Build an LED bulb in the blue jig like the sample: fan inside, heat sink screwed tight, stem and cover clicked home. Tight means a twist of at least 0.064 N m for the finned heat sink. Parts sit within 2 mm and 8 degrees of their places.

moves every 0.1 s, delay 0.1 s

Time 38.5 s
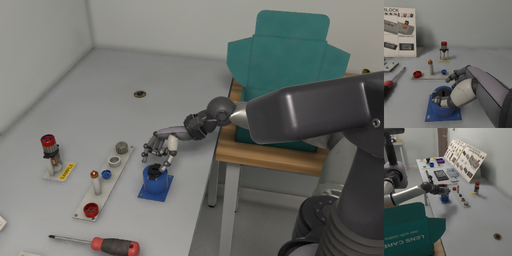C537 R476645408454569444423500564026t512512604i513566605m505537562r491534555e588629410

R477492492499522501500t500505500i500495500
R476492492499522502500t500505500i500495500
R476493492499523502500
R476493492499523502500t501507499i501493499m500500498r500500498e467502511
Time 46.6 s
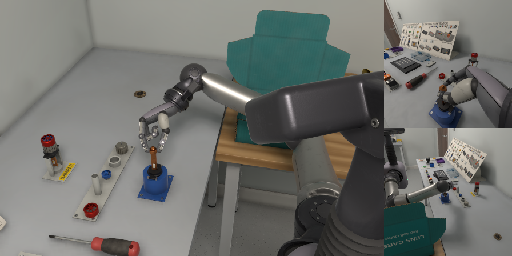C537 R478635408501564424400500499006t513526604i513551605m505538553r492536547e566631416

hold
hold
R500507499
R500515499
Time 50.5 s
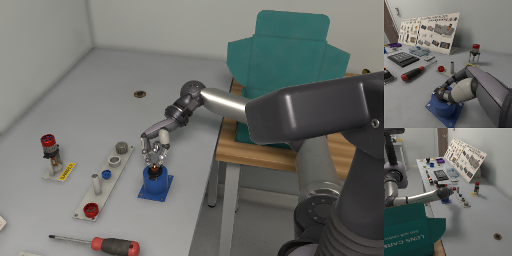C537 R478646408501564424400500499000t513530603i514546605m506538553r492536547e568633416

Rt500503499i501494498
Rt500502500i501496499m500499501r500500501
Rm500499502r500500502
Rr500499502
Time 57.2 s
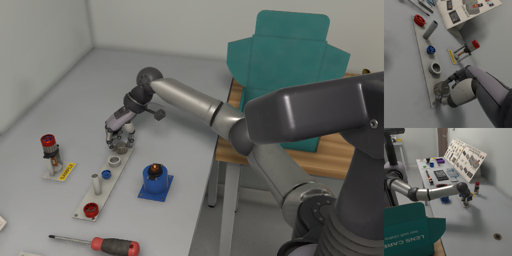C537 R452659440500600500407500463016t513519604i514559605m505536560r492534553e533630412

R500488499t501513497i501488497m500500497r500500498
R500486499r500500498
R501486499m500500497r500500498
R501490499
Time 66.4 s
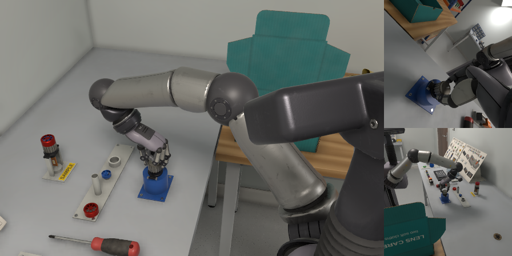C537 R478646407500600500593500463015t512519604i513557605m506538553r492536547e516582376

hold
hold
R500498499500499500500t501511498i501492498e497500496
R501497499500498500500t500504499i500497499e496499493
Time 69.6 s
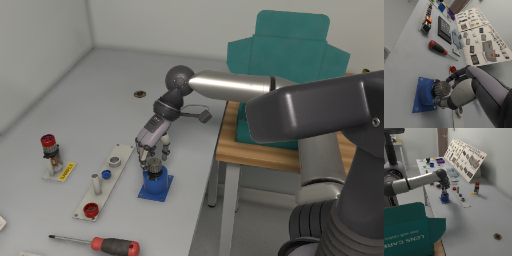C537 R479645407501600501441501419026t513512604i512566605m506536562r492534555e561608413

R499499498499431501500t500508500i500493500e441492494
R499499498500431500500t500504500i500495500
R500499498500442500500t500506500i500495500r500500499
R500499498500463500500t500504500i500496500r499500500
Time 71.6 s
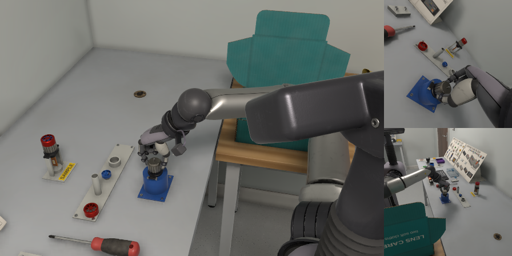C537 R478646407501600499416502554014t513521604i513558605m506537553r492535549e571607411

R500499500502568500500r500501498
R501499500502569499500
R501499500501569499500
R501499499501568500500
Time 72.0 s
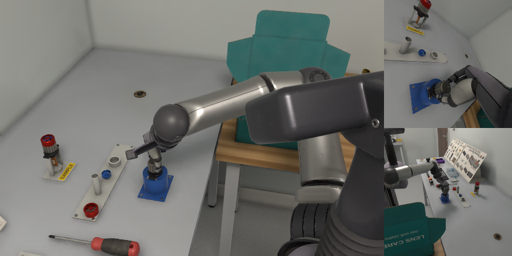C537 R478646407501600499481501598014t513521604i513558605m506537553r492536547e555591405

R500500499501568500500
R500500499501568499500e447480470
R501500499501568499500e449478461
R501500498501567499500e451479454
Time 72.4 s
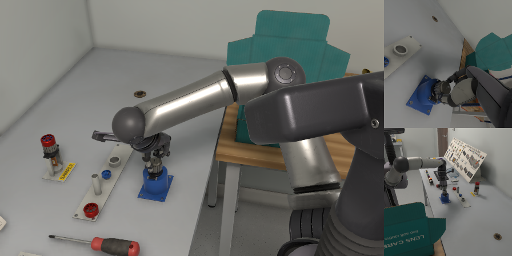C537 R478646407501600498559501581014t514520604i513557605m506537553r492536547e537583394

R501499498501567500500e453485452
R501499498501567500500e455494456
R500499499501568500500e458502463
R500499499501568500500e462509471
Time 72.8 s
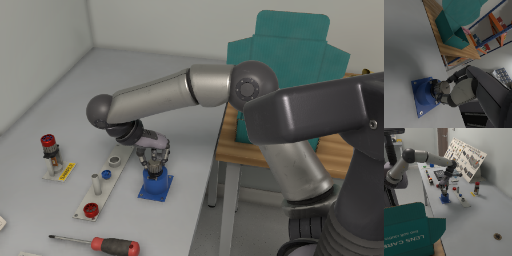C537 R479646407501600499599500513015t514519605i513557605m506537553r492536547e521580379

R500499499501557501500e471511480
R500499499501535501500
hold
hold
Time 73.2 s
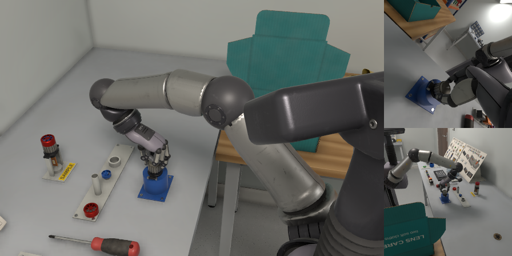C537 R478646407500600500593500463015t513519605i513557605m506537553r492536547e514582374

R500499499500501500500
hold
hold
R500498499t500512497i501490497
R500496499500498500500t500505499i500496499e497499495
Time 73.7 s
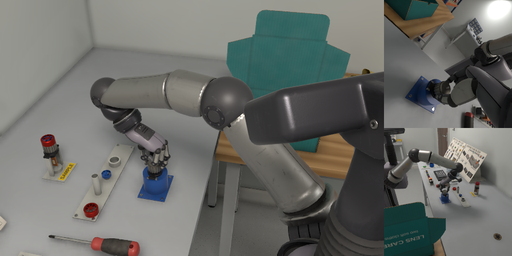C537 R478646407500600500593500462015t513519604i513557605m506537553r492536547e514583374

R500496499500494500500t500499500i500501500
R500497498500488500500t500498500i500501500
R500499498500470500500t500496500i500502500
R500499499500451500500t500496500i500504500
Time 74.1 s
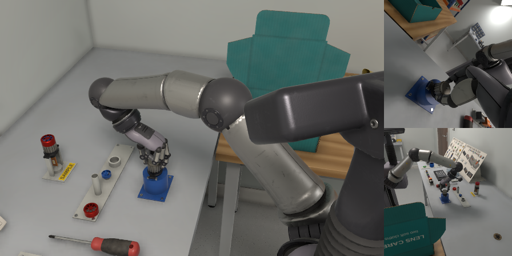C537 R478645407500600500597500477019t513517605i512560605m506537553r492536547e514581371

R501498499500438500500t500494500i501507500m500499504r500499503e516478478
R500498499500433500500t500496500m500499506r500498505
R500498499500432500500i500504500m500499506r500498506e533473483
R500499499501432500500m500500505r500499505
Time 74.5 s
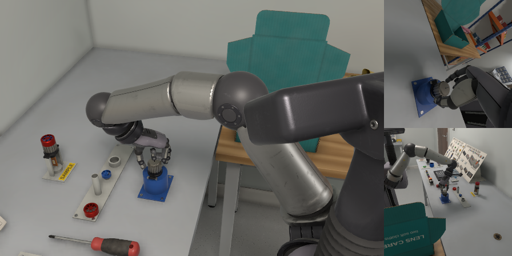C537 R478645407500600499581501559026t513512605i513566605m506536559r492533552e521573364

R500499499501432500500m500500504r500500504e545475495
R500499499500432500500
R499499499500432500500e554483512
R500500498500433500500e560493531
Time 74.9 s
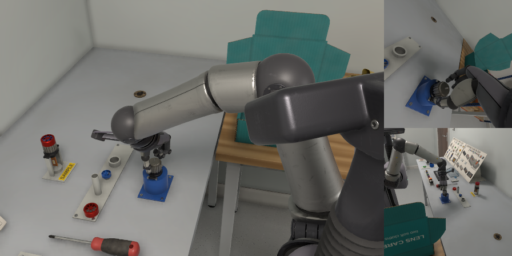C537 R478645407500600499522501597027t513512605i512567605m506536562r492534555e537566364

R499500498500443500500e563510559
R499500498500454500500e560528574
R498499500500462501500e552540574
R499498500500464501500e546548565
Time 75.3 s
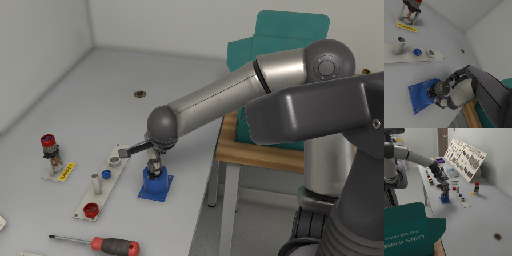C537 R478645407501600499462501592027t513512605i512567605m506536562r492534555e557572385

R499498499500455501500e546563563
R499500498500444501500e544583562
R499500499500436501500e536594554
R500500500500434501500e523587539
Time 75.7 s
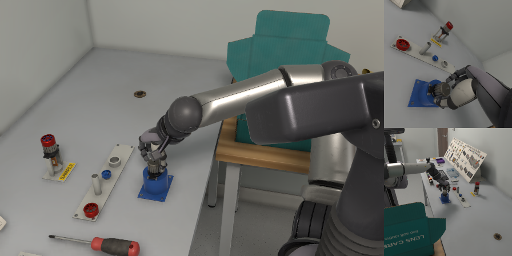C537 R478645406501600499415501553027t513512605i512567605m506536562r492534555e572597406

R501500501500433500500e509565524
R501500501501432501500
R501500501500431501500
R500499500500431502500
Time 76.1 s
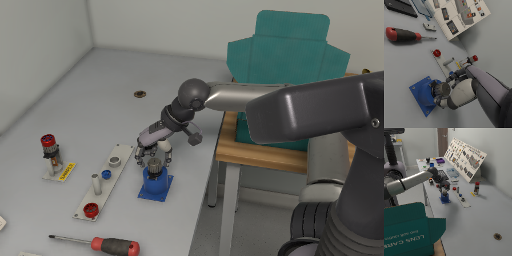C537 R478645407502600500403502476027t513512605i512567605m506536562r492534555e572613413

R499498499500431501500
R499498498500431501500
R499499498499431501500
R499499498499431501500t499504500i500496500
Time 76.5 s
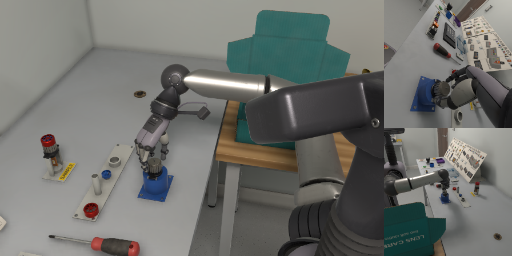C537 R478645407501600501451501413027t513512605i512567605m506536562r492534555e558608413

R499499498499431501500t499512500i500488500
R499499498499435500500t500504500i500495500
R500499498499454500500t501506499i501495499m500500499r500500499
R500500498500477500500t501510498i502491498m500500498r500500498
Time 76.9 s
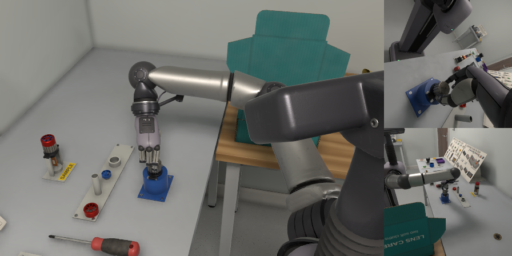C537 R478645407500600500524500403018t513518605i512560605m506536562r492534555e540605409

R501501499501500500500t500515497i502487497m500500497
R501502499501516500500r500500498
R501501499501535500500t500514496i501488497m500500497r500500498e529505509
R500501499500552500500i501488497r500500498
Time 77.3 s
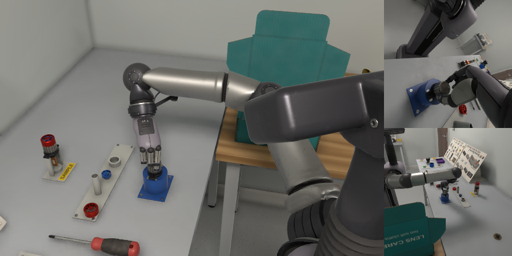C537 R478646407500600501512501401015t512520604i513558605m506536559r492534553e543605410

R500500499500562500500t502514496m500500497r500500498
R500500499500567500500t503514497r500500498
R500500499500567500500
R499500499500568501500m500500497r500500498
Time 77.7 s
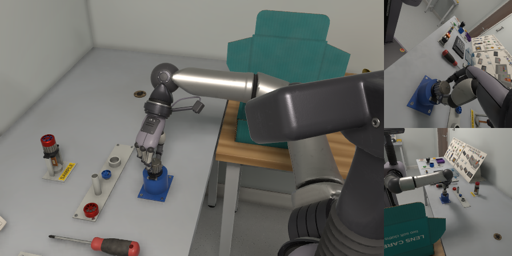C537 R478646407501600501440502420014t512520604i513558605m506536556r492534550e561608413

R499500499500568501500e543516499
R499500499500567502500
R499500499500567502500m500501499r500501498
R499500499500567501500e508503499
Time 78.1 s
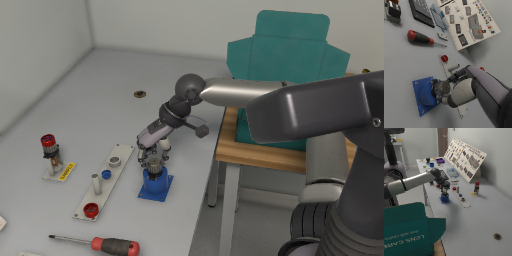C537 R478646407501600501401501488015t512520604i513558605m506537553r492534549e574612412

R499500499500568501500
R499500500500569501500e482480497
R500500500501569501500r500501500
R500500500501569500500
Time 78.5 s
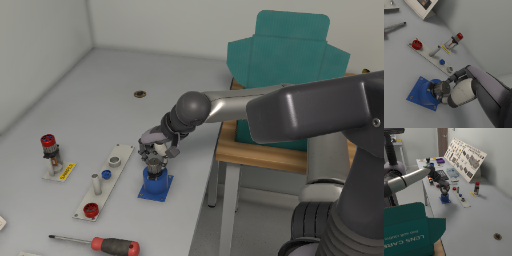C537 R478646407501600499423501564015t512520604i513558605m506537553r492535547e569606411

R500500500501568500500
R500500500501568499500
R500500500501569499500
R500500500501569499500
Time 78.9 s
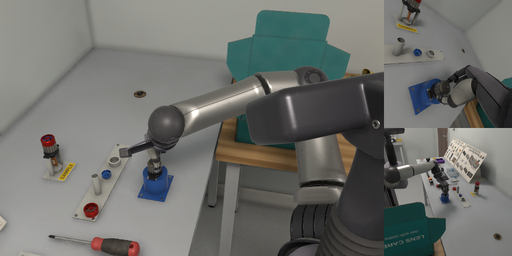C537 R478646407500600498493502600015t512520604i513558605m506537553r492536547e553591404

R500500499501568499500e446477471
R500501499501567499500e448475462
R500501498501567499500e450475454
R501500498501568499500e451480451
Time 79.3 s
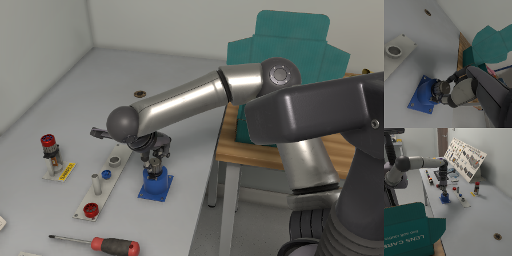C537 R478646407500600499567501574015t513520604i513558605m506537553r492536547e535582392

R501500499501568500500e453489454
R500500499501568500500e456499460
R500500499501568500500e460507468
R499500499500564500500e466512476
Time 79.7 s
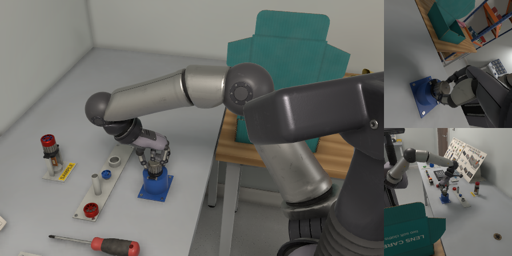C537 R478646407500600500600500501015t513519604i513557605m506537553r492536547e520580378

R499499499500545501500
hold
hold
R501500499500502500500
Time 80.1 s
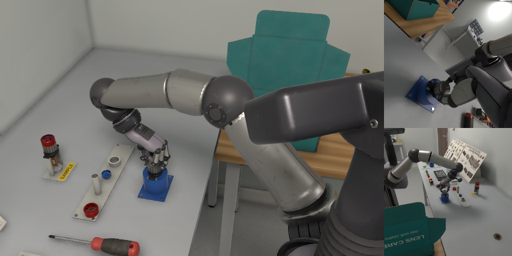C537 R478646407499600500593500463015t513520604i513558605m506537553r492536547e515583375

hold
hold
R501498500500499500500t501507499i501494499e497500496
R501497500500498500500t500501500i500500501e496500493
R500497500500494500500t500499500i500501500e494499489
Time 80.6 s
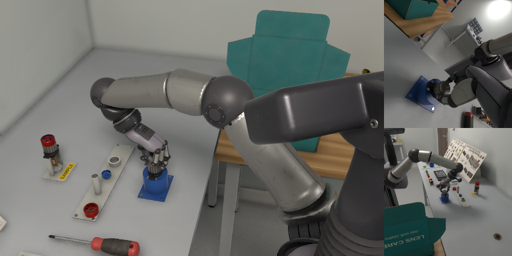C537 R478646407499600499593500463016t512519604i513558605m506537553r492536547e514583374

R500498499500488500500t500497500i500502500e493498483
R500499499500470500500t500496500i500503500
R500499499501451500500t500494500i500506500m500500502r500499502
R501498499501438500500m500500505r500499504
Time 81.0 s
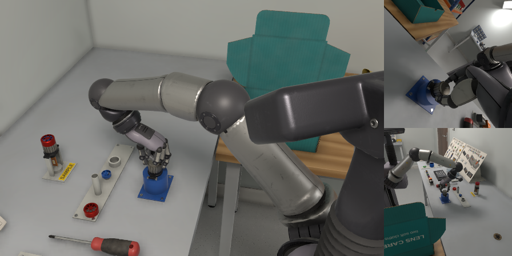C537 R478646407499600499599500484021t512516605i513562605m506537553r492536547e513580367

R501498499501433500500m500499506r500499505
R500498499500432500500m500499506r500499505
R500498499500432499500m500500505r500499504e538472484
R500499499500432499500e546474496
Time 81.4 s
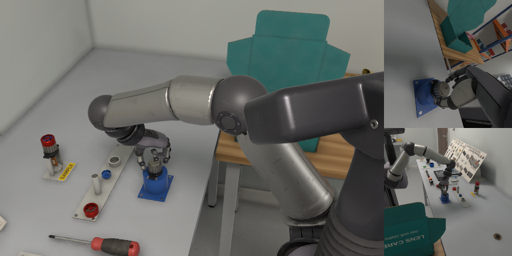C537 R478645407500600499581501559027t512512605i513566605m506536560r492534553e522571358

R500499499500434500500e551477506
R499499498500445501500r500500501
R499499498500458501500t500501500
R498499498500468500500
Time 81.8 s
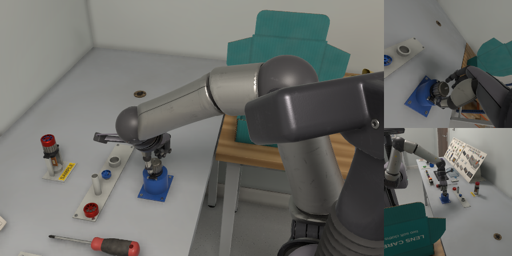C537 R479645408500600499520501598027t512511605i513566605m506537562r492533555e537565360

R499500499500472500500e524497512
R500500499500473500500e535504539
R500500499500469500500e550519571
R500499500500464501500e558537589
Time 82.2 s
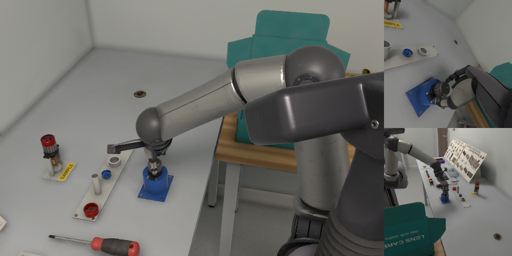C537 R478645407501600499485501599026t512512605i513566605m506537562r492534555e548566372

R499499501500460501500e557551586
R499499500500452501500e555567578
R498499498500444501500e550584570
R499499498500437501500e541596560
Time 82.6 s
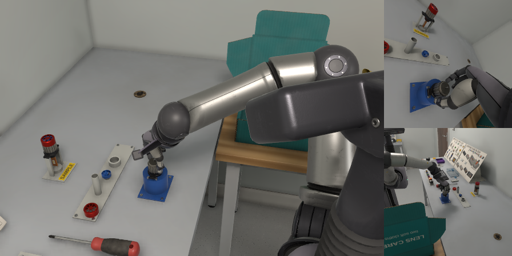C537 R478645407501600499438501579026t512512605i513566605m506537562r492534555e568586400

R500500500500433501500e528592544
R501500502500432501500e514570527
R501500501500432501500
R501499500500432501500
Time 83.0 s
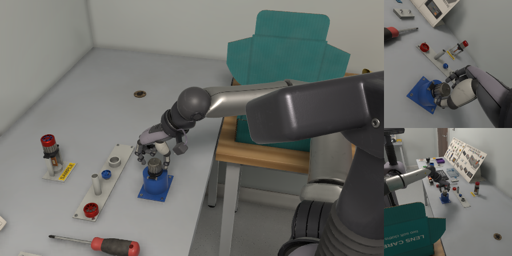C537 R478645407502600500401502511026t512512605i513566605m506537562r492534555e574611412

R500499499500431501500
R499499499500431502500
R498499499500431502500t500502500i500499500
R499499498499431502500t500510500i500490500
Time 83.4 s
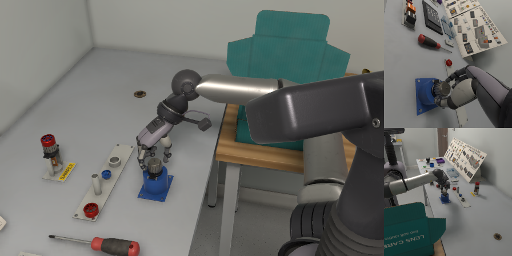C537 R478646407502600501424502436026t512512605i513566605m506537562r492534555e564609413

R499499498499431501500t500503500i500497500
R499499497499447501500
R499499498499470501500t500500499i500499500
R500500498500494500500t501507499i501493499m499500499r500500499
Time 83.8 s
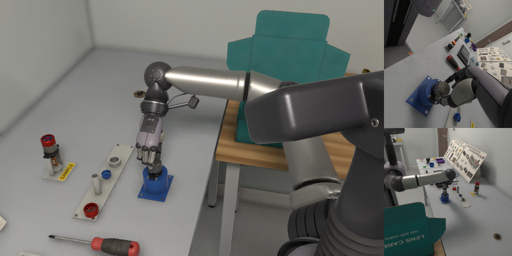C537 R478645407500600500485500401021t512516605i513562605m506537562r492534555e549606411

R501501499501510500500t501513498i501487498m500500497r500500498
R501501499501529500500t501515497i501485496r500500497
R500501500501547500500m500500497e541510505
R500500500500560500500t501514497m500500497r500500498
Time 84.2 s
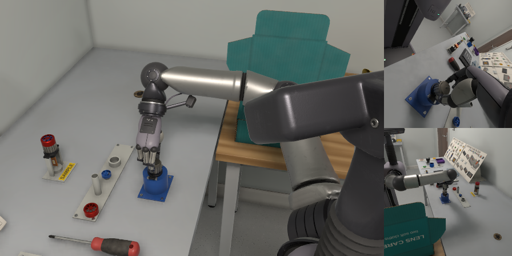C537 R478646407500600501462501408015t513519604i512558605m506537559r492534553e555606412

R500500500500565500500i502487497r500500498
R500500499500567501500m500500497r500500498
R499500499500567501500
R499500499500567501500i502486497m500500498r500500498e526510498
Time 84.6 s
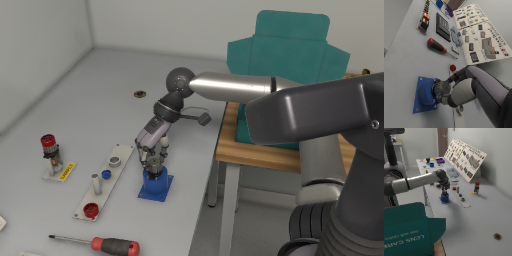C537 R478646407501600501412502453015t512520604i512559605m506537556r492534551e571610412

R499500499500566501500m500500498r500500498e513509500
R499500499500567501500
R499500499501568501500e489484498
R500500499501568501500m500501499r500501499
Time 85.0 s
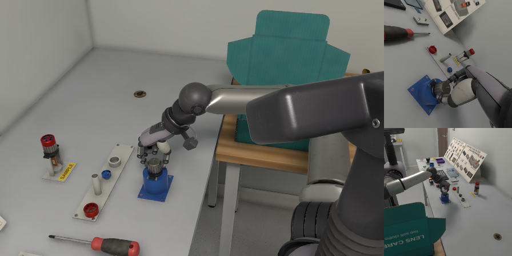C537 R478646407502600499408502539015t512520604i512559605m506537554r492534549e573610412

R500500500501568501500
R500500500501568500500
R500500500502568500500
R500500500502568499500r500501499
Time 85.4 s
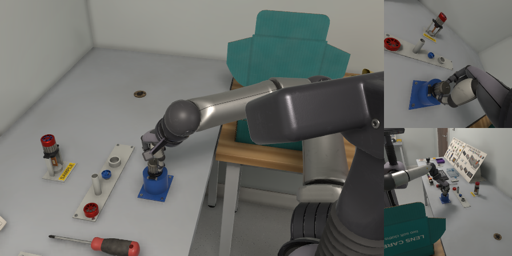C537 R478646407501600498455502589016t513520604i512559605m506538553r492535548e559595407

R500500499501567500500
R500500499501551500500
R500500499501529500500
hold
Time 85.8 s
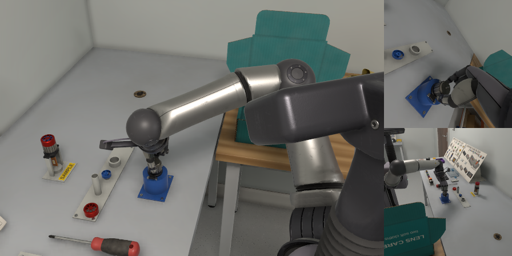C537 R478646407500600499524501597015t509520604i512558605m506538553r492535547e545587400

hold
hold
R500500499500510500500t506514497r500501500
R500500499500518500500
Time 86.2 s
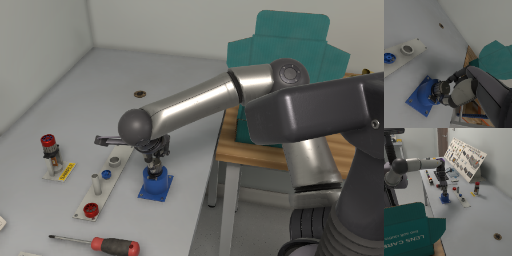C537 R478646407500600500530500596015t509520604i513558605m506538553r492536547e543586399

R500500499500517500500
hold
Rt507514497
hold
